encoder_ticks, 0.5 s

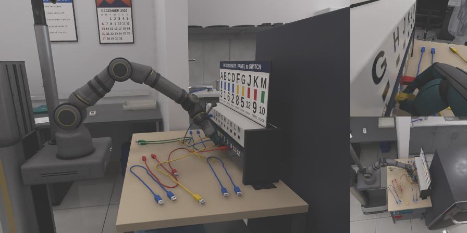R joints -1 43 3 81 120 -48 -19, 642 -83 68, 63 -2 -77, -22 -96 -16, 0, tips 8 32 103, 13 51 106, 6 38 52. Torso joints 482. Base. Camera 352 -933 394, 12 97 -23, 99 -13 -3
2038,2541,2083,2972,3417,1505,1827,0,8,32,103,13,51,106,6,38,52,482,0,0,2048

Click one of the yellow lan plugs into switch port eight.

2039,2558,2089,2945,3426,1500,1822,0,18,65,83,22,14,81,6,38,52,482,0,0,2048
